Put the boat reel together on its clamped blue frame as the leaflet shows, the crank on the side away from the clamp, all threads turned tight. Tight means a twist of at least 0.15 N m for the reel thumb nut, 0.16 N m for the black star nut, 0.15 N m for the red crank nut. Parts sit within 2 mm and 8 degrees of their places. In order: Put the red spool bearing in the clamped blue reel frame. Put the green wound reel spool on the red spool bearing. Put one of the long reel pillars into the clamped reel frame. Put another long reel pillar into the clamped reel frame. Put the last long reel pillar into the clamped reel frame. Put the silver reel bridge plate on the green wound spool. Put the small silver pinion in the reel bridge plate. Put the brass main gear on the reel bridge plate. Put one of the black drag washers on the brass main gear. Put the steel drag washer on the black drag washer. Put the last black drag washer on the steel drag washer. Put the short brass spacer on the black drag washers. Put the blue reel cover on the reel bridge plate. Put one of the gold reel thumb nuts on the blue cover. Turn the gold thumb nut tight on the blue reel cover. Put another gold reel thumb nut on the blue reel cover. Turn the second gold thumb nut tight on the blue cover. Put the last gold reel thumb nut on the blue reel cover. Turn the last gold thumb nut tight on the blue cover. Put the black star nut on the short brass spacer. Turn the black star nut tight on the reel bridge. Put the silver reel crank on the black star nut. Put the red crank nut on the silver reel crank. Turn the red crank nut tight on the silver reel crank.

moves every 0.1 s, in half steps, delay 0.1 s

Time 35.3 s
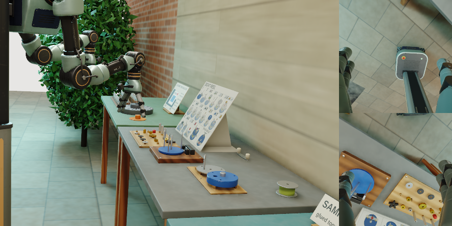C510 R462580698500600500425500566126t500425646i512574647m488574647e410538640 L392560796500600500575500434126t500575645i512426647m488426647e342526739

R499498498 L499498498
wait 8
R502498496 L499498498500502500500t500499500i500501500m500501500
R516492484503498497500 L504502502500518500500t500491500i500509500m500509500
R532482473505494496500 L511508504500538500500t500488500i500512500m500512500
R545474463506492495500 L518512506500558500500t500489500i500511500m500511500
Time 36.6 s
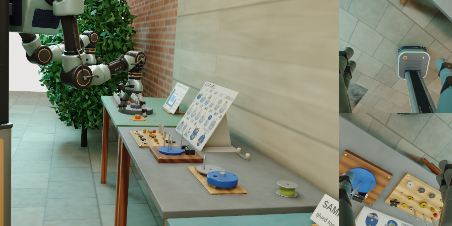C510 R464579696501600501424500565126t500425646i512574647m488574647e411538638 L392560797500600500570500428122t500570646i512431647m488431647e342526739

R551468455507490496500 L523514509502572499500t500491500i500511500m500511500
R550462451507486496500 L520514509502564499500t500493500i500511500m500511500
R549454449506484495500 L514510504500546500500t500494500i500511500m500511500
R545444450505482493500 L506504501500524500500t500494500i500511500m500511500
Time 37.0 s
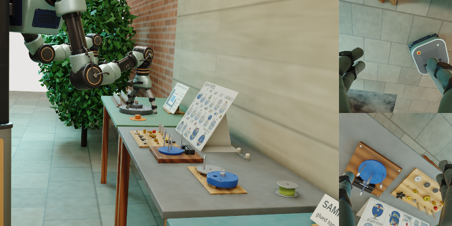C510 R474573688504600506419500558126t500425646i512574647m488574647e423537626 L396564799500600500532500405096t500558646i512445647m488445647e345524740

R539438450503478495500 L500500500t500494500i500504500m500504500
R527436452502476499500 Lt500493500i500504500m500504500
R517436452500476500500 Lt500492500i500503500m500503500
R509436454497476500500 Lt500498500i500506500m500506500
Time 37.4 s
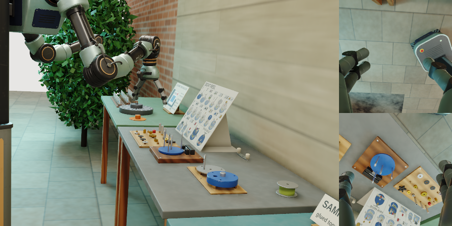C510 R482560678505599509411501545126t500425646i512574647m488574647e439530610 L397564799500600500525500403082t500551646i512452647m488452647e346524741

R501438457496476501500 Li500502500m500502500
R495442460494476502500 Lt500500499
R489446462494478502500 Lt500491499i500506499m500506499
R486454467493480504500 Lt500497500i500499500m500499500
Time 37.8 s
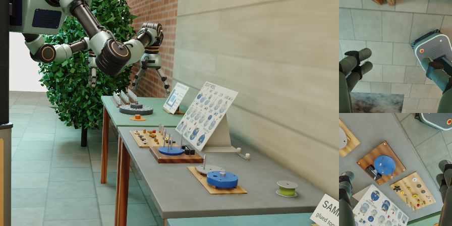C510 R482548669504600506404502529126t500425646i512574647m488574647e451516596 L397564799500600500525500403077t500549646i512455647m488455647e346524741

R486462473493484504500 Lt500499500
R489478483494490502500
hold
hold
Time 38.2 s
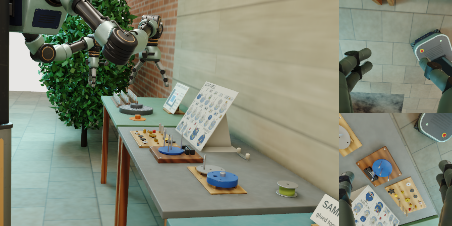C510 R480542664502600502402501519126t500425646i512574647m488574647e457506590 L397564799500600500525500403074t500546646i512455647m488455647e346524741

R499498498
hold
hold
hold
R496496498 L496498498
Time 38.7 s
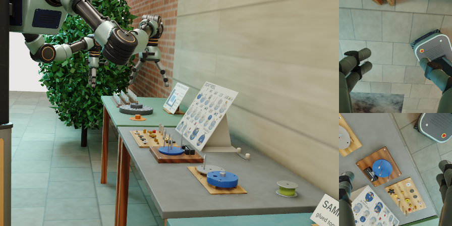C510 R481542664502600502402501519126t500425646i512574647m488574647e457506590 L397564799500600500525500403075t500547645i512455647m488455647e346524741

R495496497 L493496498
hold
hold
hold
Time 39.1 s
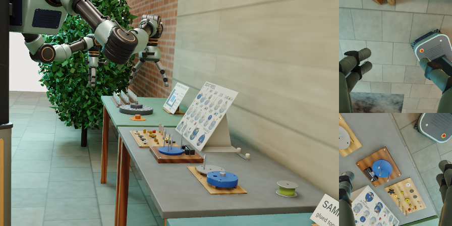C510 R480542664502600502402501519126t500425646i512574647m488574647e458506589 L397564799500600500525500403075t500547645i512455647m488455647e346524741

hold
B500501496
B501503489
B503505480
B504507472
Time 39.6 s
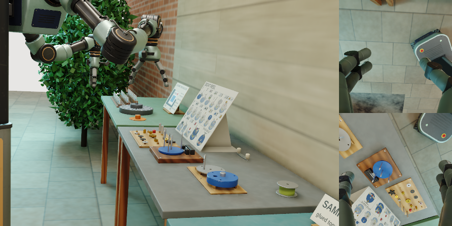C510 R480542662502600502402501521126t500425646i512574647m488574647e457506588 L399564798500600500524500403075t500547645i512455647m488455647e346524741

B505508464
B505510456
B506512449
B507514442
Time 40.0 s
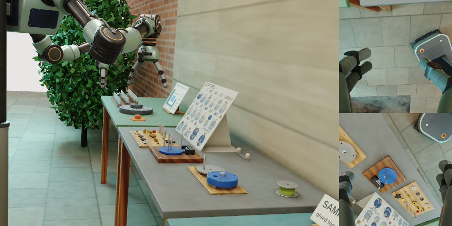C510 R479542652502600502405501532126t500425646i512574647m488574647e449506582 L414564796500600500513500401075t500547645i512455647m488455647e354524744

B509515435
B509516431
L498500501 B510517425
B511518422
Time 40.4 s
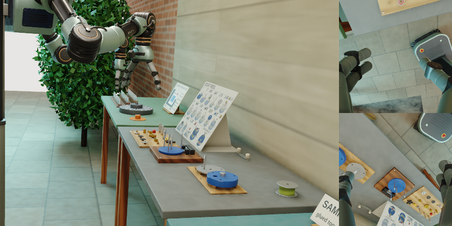C510 R474542633502600502413501549126t500425646i512574647m488574647e432506571 L437564788500600500494500400075t500547645i512455647m488455647e368524748

B511519418
B511520414
B511520415
B512521411
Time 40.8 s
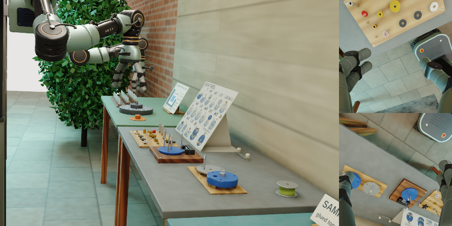C510 R464542613502600501427501568126t500425646i512574647m488574647e408506562 L464564772500600500470500404075t500547645i512455647m488455647e387524749

B512521411
B512520412
B512520414
B511519419
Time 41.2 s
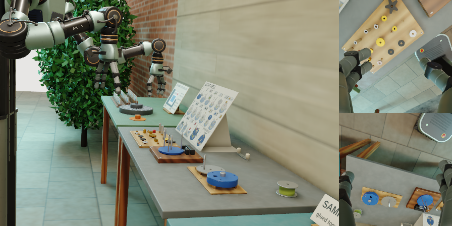C510 R447542595503600500446501584126t500425646i512574647m488574647e381506559 L488564748500600500447500415075t500547645i512455647m488455647e408524746

B511519420
B510517424
B509516429
B508515435
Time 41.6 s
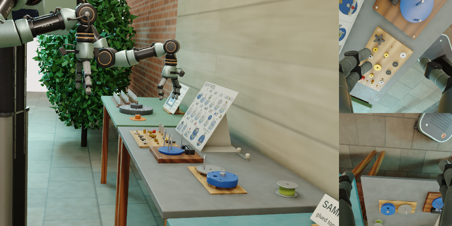C510 R429542582503600500467501594126t500425646i512574647m488574647e356505563 L503564722500600500430500429075t500547645i512455647m488455647e425524738

B508514442
B507512449
B506511454
B505509462
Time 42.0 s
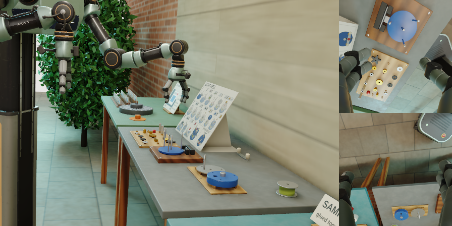C510 R415542576503600499482501598126t500425646i512574647m488574647e338505569 L510564702500600500419500441075t500547645i512455647m488455647e436524729

B504507470
B502505478
B501503487
hold
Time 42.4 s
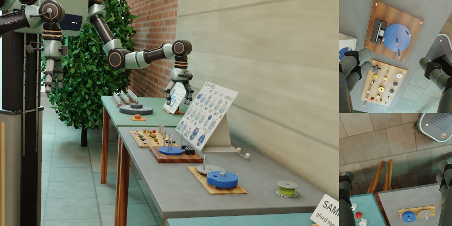C510 R407542573502600499490501600126t500425646i512574647m488574647e329505573 L513564692500600500415500448075t500547645i512455647m488455647e442524724

hold
hold
hold
hold
L491506518500516500500t500499500i500501500m500501500
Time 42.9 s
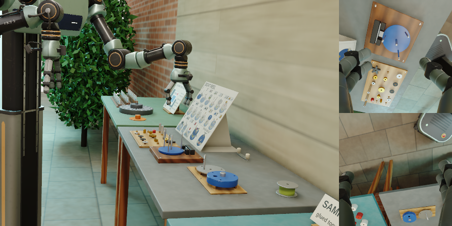C510 R407542573502600499491501600126t500425646i512574647m488574647e329506574 L513564691500600500414500448075t500547645i512455647m488455647e442524724

L481516534500534500500t500497498i500502498m500502498
L472526551500550500500t500495500i500503500m500503500
L467530561500560500500t500497498i500503497m500503497
L465534568500566500500t500496500i500503500m500503500
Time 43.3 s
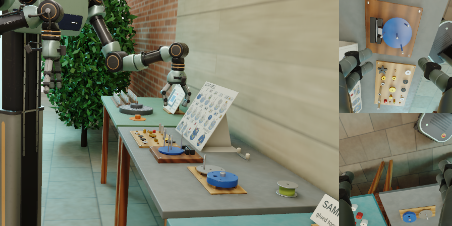C510 R407542573502600499491501600126t500425646i512574647m488574647e329506574 L509568698500600501404500473069t500543645i512457646m488457646e439527728

L467534566498566501500t500491499i500507499m500507499
L467536566498568501500t500499498i500500499m500500499
L465536568500570500500t500495499i500504499m500504499
L464534566500568500500t500504497i500499495m500499495
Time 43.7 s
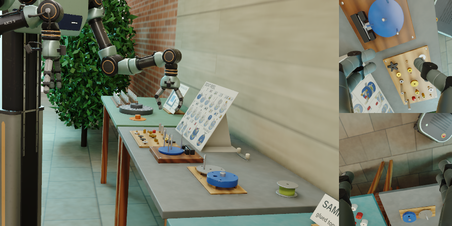C510 R407542573502600499491501600126t500425646i512574647m488574647e329506574 L502575712500600500402500520059t500538643i512461645m488461645e432533742

L462534567500568500500t500499493i500502493m500502493
L463536569500570500500t500500493i500501493m500501493
L465536568500568500500t500499494i500503493m500503493
L465534565500566500500t500499497
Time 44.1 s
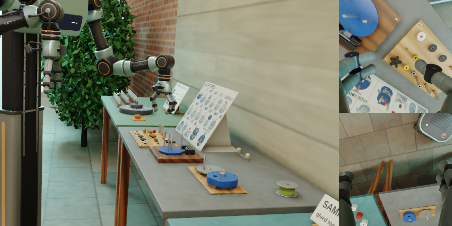C510 R407542573502600499491501600126t500425646i512574647m488574647e329506574 L494583725500600500424500565056t500537637i512464638m488464638e424535757

L465534565500568500500t500499497i500503495m500503495
L465534565500568500500t500499498
L464534566501568502500t500498497i500503497m500503497
L464534566500568500500t500497496
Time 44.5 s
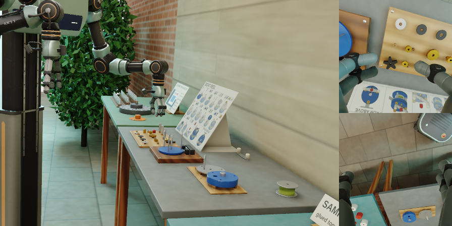C510 R407542573502600499491501600126t500425646i512574647m488574647e329506574 L487590739500600500463500593051t500536633i512467632m488467632e417532772

L465534565500568500500t500496499
L464536566500570500500t500493500i500505498m500505498
L465534565500568500500t500496500i500503500m500503500
L464536566500568500500t500498499
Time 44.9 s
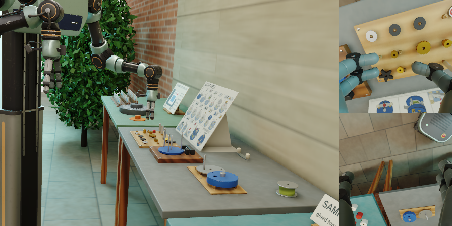C510 R407542573502600499491501600126t500425646i512574647m488574647e329506574 L480598752500600500512500599043t500530631i512471630m488471630e411527786

L465534565500568500500t500498498
L464536566500568500500t500495498i500502499m500502499
L464534566500568500500t500497500i500503500m500503500
L465534565500568500500t500498499i500503499m500503499
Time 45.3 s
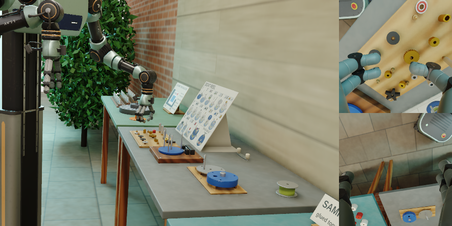C510 R407542573502600499491501600126t500425646i512574647m488574647e329506574 L473605765500600500556500583037t500527629i512472630m488472630e407519797

L465534568500570500500t500495498i500506498m500506498
L464534563500568500500t500501500i500501500m500501500
L466532559500564500500t500498499i500503499m500503499
L473526548500552500500t500500501i500501501m500501501
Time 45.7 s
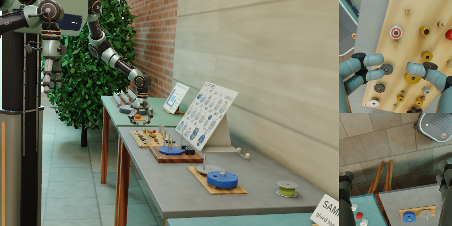C510 R407542573502600499491501600126t500425646i512574647m488574647e329506574 L466613778500600500589500546031t500524628i512476629m488476629e404513803

L479518538500540500500t500498500i500502500m500502500
L487510521500522500500t500493498i500506499m500506499
L495502509500508500500t500499500i500501500m500501500
Lt500496499i500504499m500504499
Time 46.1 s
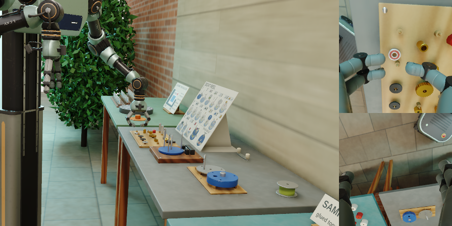C510 R407542573502600499491501600126t500425646i512574647m488574647e329506574 L463616785500600500597500524024t500521628i512480629m488480629e402511805

Lt500503502i500498501m500498501
hold
hold
L499500498
L497500497
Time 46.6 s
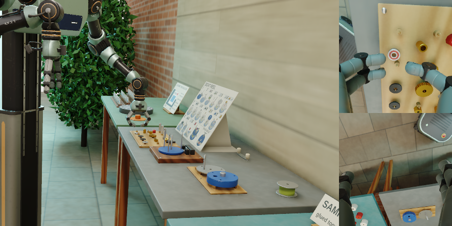C510 R407542573502600499491501600126t500425646i512574647m488574647e329506574 L463616785500600500597500524027t500523629i512479630m488479630e402511806

hold
L499498498
hold
hold
L498520501
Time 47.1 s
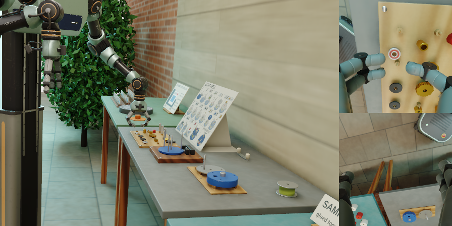C510 R407542573502600499491501600126t500425646i512574647m488574647e329506574 L463616785500600500597500524027t500523629i512478630m488478630e402511805

L496542501
L496552501
L497542500
L497526500
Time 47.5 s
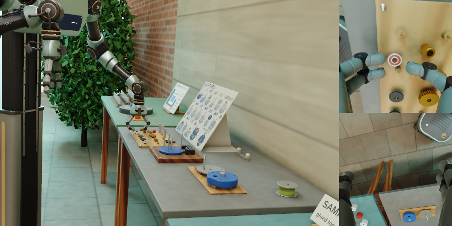C510 R407542573502600499491501600126t500425646i512574647m488574647e329506574 L463623785500600500597500524027t500523629i512478630m488478630e401517800

hold
hold
Lt500495501i500504501m500503501
Lt500494501m500504501
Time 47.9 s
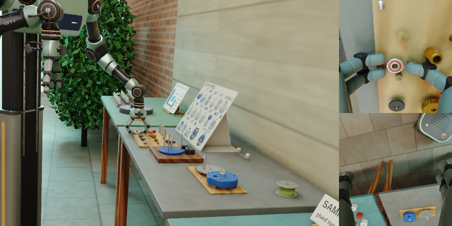C510 R407542573502600499491501600126t500425646i512574647m488574647e329506574 L463627784500600500597500524027t500523629i512478630m488478630e401519797

Li500504500
Lt500497500i500505500m500505500
Lt500498500i500505500m500505500
Lt500503500i500499500m500505500
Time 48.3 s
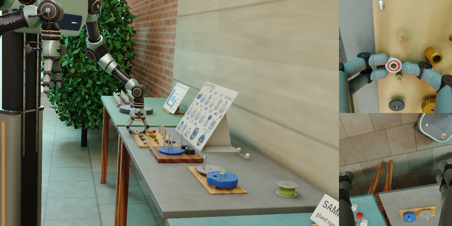C510 R407542573502600499491501600126t500425646i512574647m488574647e329506574 L463627784500600500597500524017t500517630i512483631m488483631e401519797

Lt500502500i500501500m500500499
Lt500499499i500502499m500501499
Lt500497498
Li500503499m500502499
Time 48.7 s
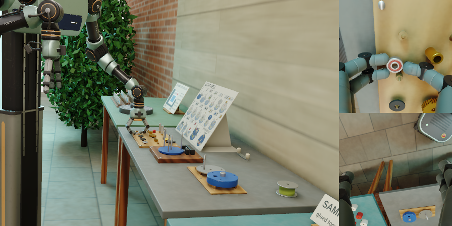C510 R407542573502600499491501600126t500425646i512574647m488574647e329506574 L462627784500600500597500524017t500519629i512484630m488485630e401519797

Lt500497499
hold
hold
L498484501m500502499
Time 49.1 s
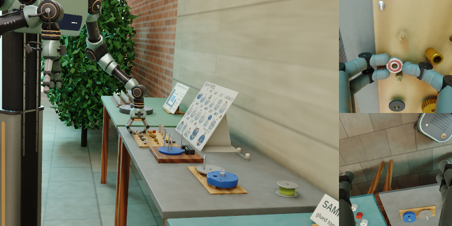C510 R407542573502600499491501600126t500425646i512574647m488574647e329506574 L462627784500600500597500524016t500518629i512484630m488485630e401519797

L502468496
L514456476500498500500
L526452447500494500500
L540456423500490500500t500498500m500502500
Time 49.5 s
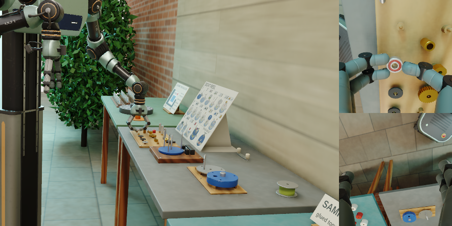C510 R407542573502600499491501600126t500425646i512574647m488574647e329506574 L464620781500600500597500525016t500518629i512484630m488485630e401517800

L547460407500488500500
L552464400500488500500
L551464401500488500500t500498499
L552464400500488500500
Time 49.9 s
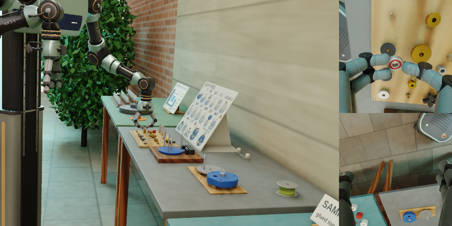C510 R407542573502600499491501600126t500425646i512574647m488574647e329506574 L475613762500600500594500533015t500517630i512484630m488486630e405523792

L549466402500488500500
L551464401500488500500i500503500
L551464401500488500500m500502499
L552466403500488500500t500497499
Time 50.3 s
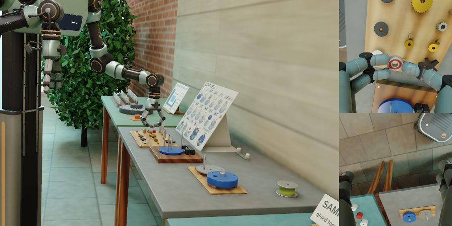C510 R407542573502600499491501600126t500425646i512574647m488574647e329506574 L485605742500600500591500541015t500517630i512484631m488486630e412533774

L551466401499488498500i500503499
L549466402499488498500
L549468402500488500500
L552476400500488500500
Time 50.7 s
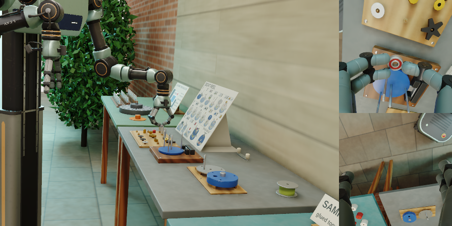C510 R407542573502600499491501600126t500425646i512574647m488574647e329506574 L496599721500600500587500549015t500517630i512485631m488486630e421536754

L552486403500488500500i500503498m500503499
L552494403500488500500
L549502405499488498500t500496498
L533516434500492497500
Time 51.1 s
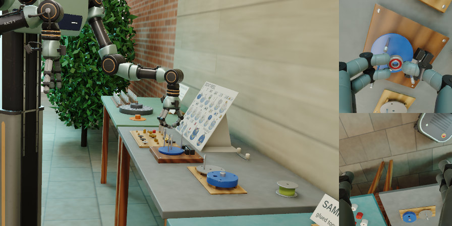C510 R407542573502600499491501600126t500425646i512574647m488574647e329506574 L508596700499600500582501557015t500517630i512485631m488486630e433531734

L518526465
L507520489
hold
hold
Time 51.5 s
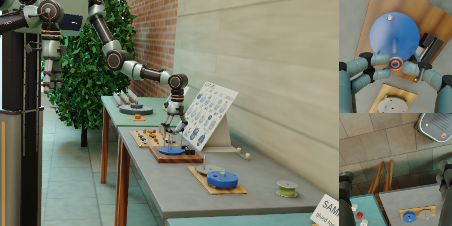C510 R407542573502600499491501600126t500425646i512574647m488574647e329506574 L511601692500600501581499559015t500517630i512485631m488486630e440526725

hold
hold
hold
L489502512495498491500
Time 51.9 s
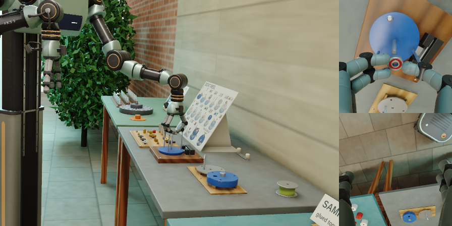C510 R407542573502600499491501600126t500425646i512574647m488574647e329506574 L511601693501600500581499558015t500517630i512485631m488486630e440526725

L481506518490498482500
L480512517491500486500
L491516508
L500532503
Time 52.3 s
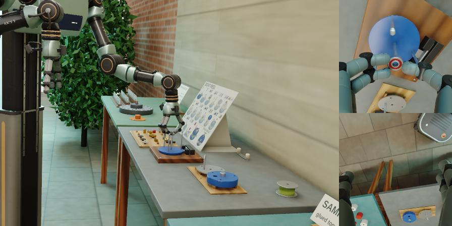C510 R406542573503600499491501600126t500425646i512574647m488574647e329506574 L509602695509600496581496559015t500517630i512485631m488486630e432531730

L501550502
L500558500
L498556501
L497546503
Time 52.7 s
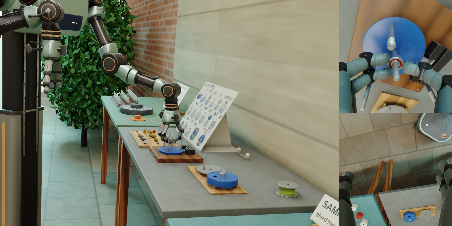C510 R407542573502600499491501600126t500425646i512574647m488574647e329506574 L509613695508600496581496559015t500517630i512485631m488486630e435530729

L497534503
L498518501
hold
hold
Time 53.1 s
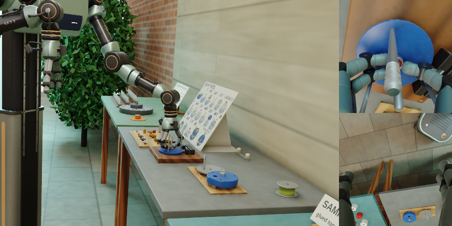C510 R407542573503600499491501600126t500425646i512574647m488574647e329506574 L509619695509600496581496559015t500517630i512484631m488486630e438527727

hold
Lt500498499i500502499m500501499
Lt500499500i500501500m500501500
Lt500502500i500498500m500498500
Lt500503500i500497500m500497500
Lt500505500i500495500m500495500
L500498503m500494500
Li500497500
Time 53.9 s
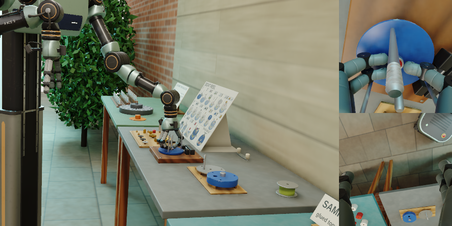C510 R407542573502600499491501600126t500425646i512574647m488574647e329506574 L509620695509600496581496559021t500521630i512481631m488483630e438527727

hold
hold
Lt500500499
L500482503
L500456503503500503500
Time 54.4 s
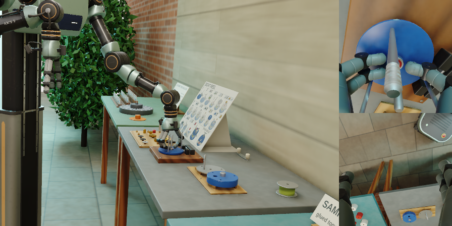C510 R407542573502600499491501600126t500425646i512574647m488574647e329506574 L509620695509600496581496559026t500522630i512479631m488480630e438527727

L498424501504500507500
L498392501505500512500
L498390501505500512500
L500410503505500509500
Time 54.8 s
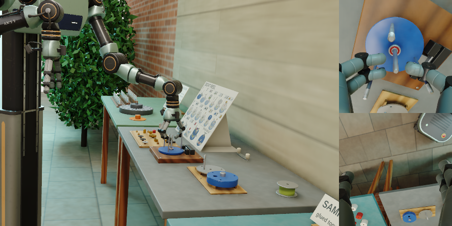C510 R407542573502600499491501600126t500425646i512574647m488574647e329506574 L509605695504600498581498559026t500522629i512479631m488479630e436529728

L498446501
L501472502
hold
L500498503
